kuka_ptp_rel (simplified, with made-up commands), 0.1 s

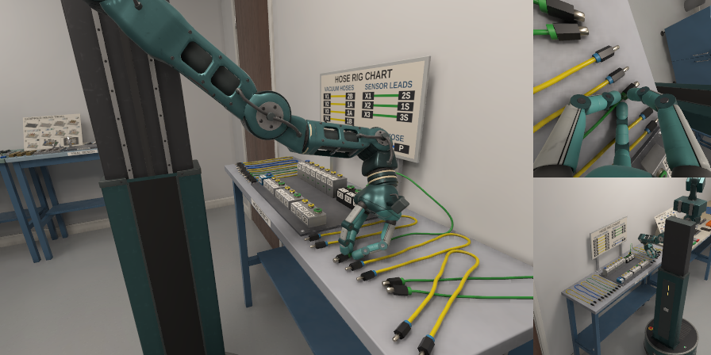R joints -85 40 38 -37 -85 -139, 200 389 897, 9 -60 -79, -80 -51 30, 11, tips 0 -11 151, 15 9 153, -11 6 151. Torso joints 790. Base. Camera 630 72 1230, -91 29 -30, 32 95 -6

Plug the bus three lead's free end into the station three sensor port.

PTP_REL {A1 -0.01, A2 -0.28, A3 0.64, A4 0.02, A5 -0.27, A6 -0.19}
GRIP(9.9)
SET_thumb({thumb_x 0.0, thumb_y 2.2, thumb_z -0.1})
SET_middle({middle_x 1.7, middle_y -1.0, middle_z 0.8})
